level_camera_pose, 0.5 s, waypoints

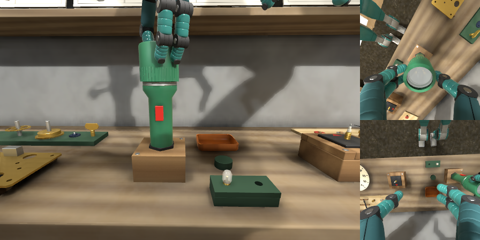R 160 -108 234, -1 100 0, -100 -1 1, 69, tips 0 -44 146, 12 42 146, -12 42 146. L -32 -38 259, 0 100 -1, -48 0 88, 51, tips 0 35 145, 12 -33 146, -12 -33 146. Base. Head 0 14. Camera 153, 0 24 97, 100 0 0
R540473309499600500400499501069t500500500i500500500m500500500 L492491315500600499452500588051t500500500i500500500m500500500 B500500500 E500500

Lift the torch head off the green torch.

L492489315500600500415500552036t500478494i500517497m500517497
